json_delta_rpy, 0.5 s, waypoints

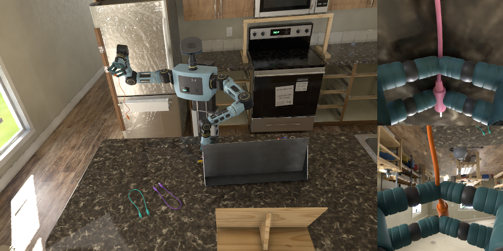R 479 -366 485, 79 22 -58, -26 96 0, 0, tips 19 -4 108, 19 5 108, -19 4 105, -19 -6 105. L 444 257 -10, 0 3 -100, 100 0 0, 0, tips 19 4 107, 19 -6 107, -19 -10 105, -19 10 105. Base. Camera 1768 863 1146, -74 -41 -54, -43 90 -8

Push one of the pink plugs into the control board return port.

{"right": {"position": {"x": 0.7, "y": 1.4, "z": 0.3}, "rotation": {"roll": -0.1, "pitch": 0.0, "yaw": 0.0}, "thumb": {"thumb_x": 0.0, "thumb_y": 11.9, "thumb_z": -10.5}, "index": {"index_x": 0.0, "index_y": -18.7, "index_z": -17.7}, "middle": {"middle_x": 0.0, "middle_y": -12.9, "middle_z": -11.1}, "ring": {"ring_x": 0.0, "ring_y": 12.7, "ring_z": -11.2}}, "left": {"position": {"x": 17.4, "y": -36.0, "z": 30.0}, "rotation": {"roll": -0.6, "pitch": 0.5, "yaw": 6.6}, "thumb": {"thumb_x": 0.0, "thumb_y": -12.0, "thumb_z": -10.0}, "index": {"index_x": 0.0, "index_y": 17.7, "index_z": -17.7}, "middle": {"middle_x": 0.0, "middle_y": 17.0, "middle_z": -14.8}, "ring": {"ring_x": 0.0, "ring_y": -16.9, "ring_z": -14.7}}}
